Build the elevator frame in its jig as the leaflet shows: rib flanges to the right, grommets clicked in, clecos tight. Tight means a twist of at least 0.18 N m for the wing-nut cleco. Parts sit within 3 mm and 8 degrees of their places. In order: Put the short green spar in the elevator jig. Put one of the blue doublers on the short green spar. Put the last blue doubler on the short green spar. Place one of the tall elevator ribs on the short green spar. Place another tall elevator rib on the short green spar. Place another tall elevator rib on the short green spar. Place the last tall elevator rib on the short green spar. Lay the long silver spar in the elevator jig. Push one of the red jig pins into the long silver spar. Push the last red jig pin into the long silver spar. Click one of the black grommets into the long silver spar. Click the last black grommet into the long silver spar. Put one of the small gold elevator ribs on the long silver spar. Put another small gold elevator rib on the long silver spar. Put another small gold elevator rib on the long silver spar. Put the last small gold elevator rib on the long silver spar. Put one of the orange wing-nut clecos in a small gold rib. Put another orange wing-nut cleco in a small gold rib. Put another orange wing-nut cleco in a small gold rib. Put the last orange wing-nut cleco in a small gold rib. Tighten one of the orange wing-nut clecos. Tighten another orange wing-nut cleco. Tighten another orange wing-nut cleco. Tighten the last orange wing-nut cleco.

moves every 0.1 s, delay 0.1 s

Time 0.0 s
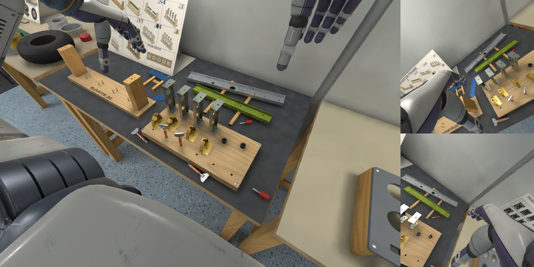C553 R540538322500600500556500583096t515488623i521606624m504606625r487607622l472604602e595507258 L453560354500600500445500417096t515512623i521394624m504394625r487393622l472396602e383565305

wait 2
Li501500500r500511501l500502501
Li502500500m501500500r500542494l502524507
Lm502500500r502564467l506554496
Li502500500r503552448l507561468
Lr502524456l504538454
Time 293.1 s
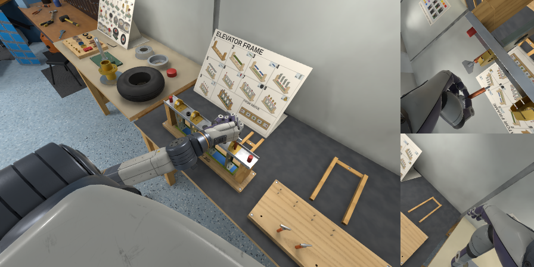C553 R646538235500600499556500583096t515488623i521606624m504606625r487607622l472604602e624549161 L527610351528503596404504528000t518465606i519448608m507455563r489457556l478459551e411622287

B493453433
B495450429
B497448427
B500450429
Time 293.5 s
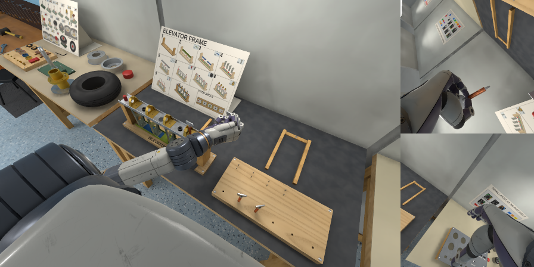C553 R646538235500600500556500583096t515488623i521606624m504606625r487607622l472604602e623549164 L527610351528502596404504527000t518465606i519448608m507455563r489457556l478459551e409623288

Lt501493497 B503454435
B504460442
Li502507496 B505468454
B505478467
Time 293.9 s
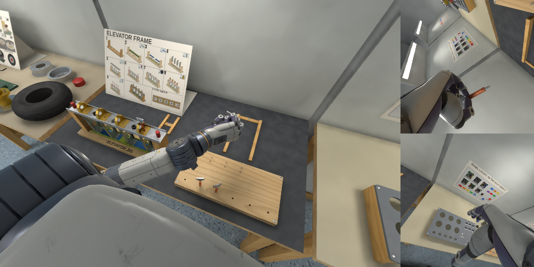C552 R646539235500600500556500583096t515488623i521606624m504606625r487607622l472604602e622549162 L526610351527502596404503527000t518465606i519448608m507455563r489457556l478459551e409623288

Li501507495 B503488481
Li499508494
Lt501494497i499507495
Li501506496
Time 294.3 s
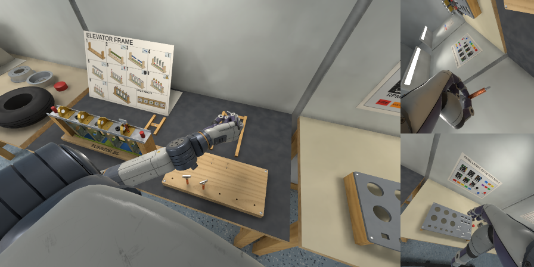C553 R646539235500600500556500583096t515488623i521606624m504606625r487607622l472604602e623549159 L526610351527502596404503527000t518465606i519448608m507455563r489457556l478459551e413623289

hold
hold
hold
hold
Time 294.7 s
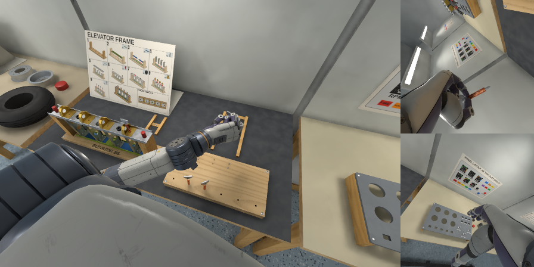C553 R646539235500600500556500583096t515488623i521606624m504606625r487607622l472604602e623549159 L526610351528502596404503528000t518465606i519448608m507455563r489457556l478459551e413622289

hold
Lt501493497i501507496
hold
L501500499
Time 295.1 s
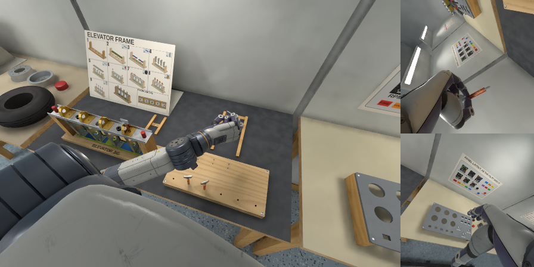C553 R646538235500600500556500583096t515488623i521606624m504606625r487607622l472604602e624549159 L527610351528502596404504528000t518465606i519448608m507455563r489457556l478459551e413622288

L504504494498503504500
L507509487496507508500
L509514481494511512500
L511518477492514514500
